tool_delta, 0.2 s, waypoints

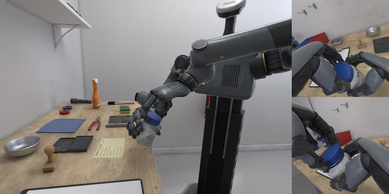R 15 216 467, 25 47 -84, -87 -27 -41, 55, tips 17 14 124, 27 85 127, 6 85 125, -16 87 121. L 28 166 468, -33 94 8, 80 24 55, 47, tips 17 -14 124, 26 -77 125, 6 -78 125, -14 -43 56. Camera 339, 0 21 98, 100 -2 0

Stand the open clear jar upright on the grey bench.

R499501500500499500486t503538490i500491500m500482497r500493500 L499501500501500486486t504460488i498523495m500521493r500500500
